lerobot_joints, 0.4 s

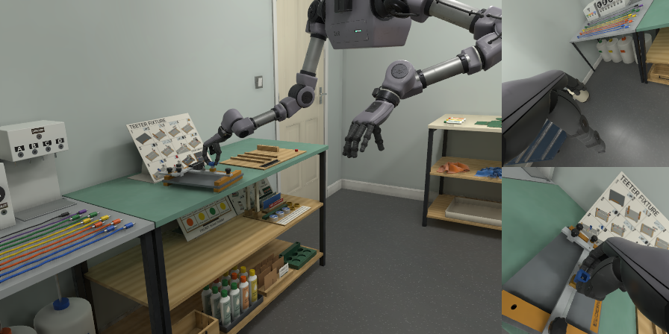R joints 9 6 64 -30 -52 65, 502 -400 100, 2 -2 -100, 63 -77 3, 19, tips 15 30 124, 22 64 125, 5 64 125, -12 43 56, -28 40 51. L joints -47 61 130 7 -43 56, 320 390 278, 0 0 -100, -100 0 0, 96, tips 15 12 123, 26 -105 124, 5 -106 125, -16 -106 122, -40 -102 103. Torso joints 783. Base. Camera 1075 1277 541, -40 -88 -26, -91 42 -4
{"right_j1.pos": 9.2, "right_j2.pos": 5.8, "right_j3.pos": 64.2, "right_j4.pos": -30.1, "right_j5.pos": -51.6, "right_j6.pos": 65.5, "right_grip.pos": 20, "right_thumb_x.pos": 15.1, "right_thumb_y.pos": 30.5, "right_thumb_z.pos": 123.8, "right_index_x.pos": 22.0, "right_index_y.pos": 64.2, "right_index_z.pos": 125.1, "right_middle_x.pos": 5.0, "right_middle_y.pos": 64.2, "right_middle_z.pos": 124.9, "right_ring_x.pos": -11.8, "right_ring_y.pos": 42.7, "right_ring_z.pos": 55.9, "right_little_x.pos": -27.7, "right_little_y.pos": 40.0, "right_little_z.pos": 50.5, "left_j1.pos": -47.4, "left_j2.pos": 61.5, "left_j3.pos": 130.4, "left_j4.pos": 7.2, "left_j5.pos": -43.3, "left_j6.pos": 56.1, "left_grip.pos": 100, "left_thumb_x.pos": 15.0, "left_thumb_y.pos": 12.0, "left_thumb_z.pos": 123.1, "left_index_x.pos": 25.9, "left_index_y.pos": -105.4, "left_index_z.pos": 124.4, "left_middle_x.pos": 5.0, "left_middle_y.pos": -106.2, "left_middle_z.pos": 125.3, "left_ring_x.pos": -16.1, "left_ring_y.pos": -106.3, "left_ring_z.pos": 121.7, "left_little_x.pos": -39.7, "left_little_y.pos": -102.0, "left_little_z.pos": 103.2, "t1.pos": 783.4, "forward.pos": 0.0, "left.pos": 0.0, "turn_left.pos": 0.0}

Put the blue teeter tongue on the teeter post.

{"right_j1.pos": 9.9, "right_j2.pos": 5.7, "right_j3.pos": 61.1, "right_j4.pos": -31.2, "right_j5.pos": -49.5, "right_j6.pos": 67.1, "right_grip.pos": 4, "right_thumb_x.pos": 17.0, "right_thumb_y.pos": 49.0, "right_thumb_z.pos": 117.3, "right_index_x.pos": 21.0, "right_index_y.pos": 54.3, "right_index_z.pos": 122.2, "right_middle_x.pos": 5.0, "right_middle_y.pos": 55.7, "right_middle_z.pos": 121.1, "right_ring_x.pos": -11.6, "right_ring_y.pos": 42.4, "right_ring_z.pos": 56.2, "right_little_x.pos": -27.3, "right_little_y.pos": 39.3, "right_little_z.pos": 51.0, "left_j1.pos": -47.4, "left_j2.pos": 61.5, "left_j3.pos": 130.4, "left_j4.pos": 7.2, "left_j5.pos": -43.3, "left_j6.pos": 56.1, "left_grip.pos": 100, "left_thumb_x.pos": 15.0, "left_thumb_y.pos": 12.0, "left_thumb_z.pos": 123.1, "left_index_x.pos": 25.9, "left_index_y.pos": -105.4, "left_index_z.pos": 124.4, "left_middle_x.pos": 5.0, "left_middle_y.pos": -106.2, "left_middle_z.pos": 125.3, "left_ring_x.pos": -16.1, "left_ring_y.pos": -106.3, "left_ring_z.pos": 121.7, "left_little_x.pos": -39.7, "left_little_y.pos": -102.0, "left_little_z.pos": 103.2, "t1.pos": 783.4, "forward.pos": -0.2, "left.pos": -0.2, "turn_left.pos": 0.0}
